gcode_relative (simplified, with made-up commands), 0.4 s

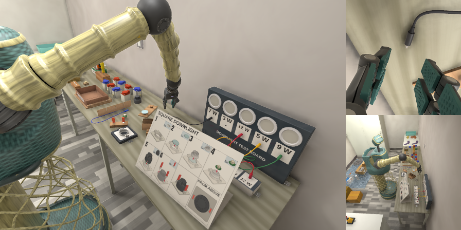R 826 33 91, 14 39 -91, -94 35 1, 45. Base. Camera 203 -853 685, 51 68 -53, 81 -58 4

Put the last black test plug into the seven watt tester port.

G91 G1 X0.4 Y3.5 Z-24.2 A0.0 B0.0 C1.3 S23.2
